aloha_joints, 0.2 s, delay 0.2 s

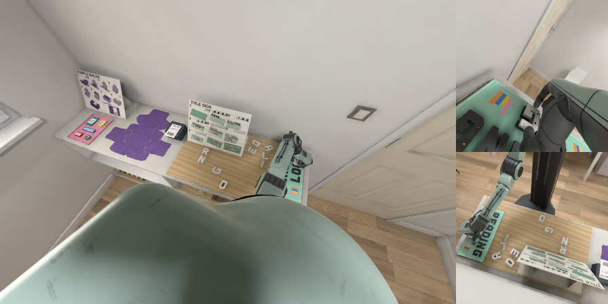R joints -10 33 49 -37 -76 86, 729 -1 55, 2 2 -100, 37 -93 -1, 30, tips 21 23 130, 22 90 132, 8 54 76, -13 51 68. Torso joints 792. Base. Head 41 58. Camera 85 44 937, 40 34 -85, 65 -76 0
[-0.175, 0.579, 0.861, -0.640, -1.319, 1.497, 0.26, 0.021, 0.023, 0.130, 0.022, 0.090, 0.132, 0.008, 0.054, 0.076, -0.013, 0.051, 0.068, 0.792, 0.000, 0.000, 0.000, 0.708, 1.018]

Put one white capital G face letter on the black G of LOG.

[-0.176, 0.568, 0.857, -0.651, -1.290, 1.525, 0.14, 0.022, 0.032, 0.127, 0.024, 0.079, 0.128, 0.008, 0.054, 0.076, -0.013, 0.051, 0.068, 0.792, 0.000, 0.000, 0.000, 0.708, 1.018]
